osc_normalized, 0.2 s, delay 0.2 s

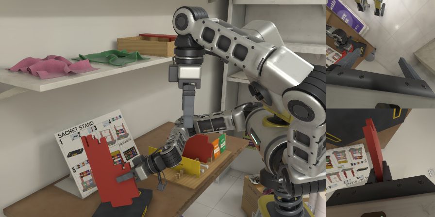R 554 -68 192, 86 -12 -50, 20 98 10, 12. L 339 219 542, 0 0 -100, 0 100 0, 110. Base. Camera 374 902 774, 3 -95 -31, -100 -4 1

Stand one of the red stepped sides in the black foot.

[0.012, 0.227, -0.094, -0.080, -0.159, 0.007, 1.00, 0.000, 0.000, 0.000, 0.000, 0.000, 0.000, -1.00, 0.000, 0.000, 0.000]
